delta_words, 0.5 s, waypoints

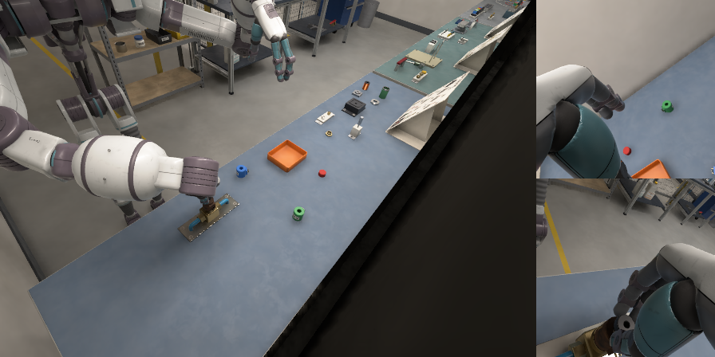R -131 674 505, 2 100 1, -1 -1 100, 18, tips 23 40 153, 34 77 155, 9 79 155. L 32 379 796, 0 100 0, -68 0 73, 119, tips 21 14 152, 30 -130 154, 6 -130 154. Camera 804, 7 75 66, 100 -9 0

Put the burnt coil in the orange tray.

R right 1 up 3 away 2 ccw 32 tipleft 1 close 15t499512497i499495499m500494498 L away 1 tipaway 0
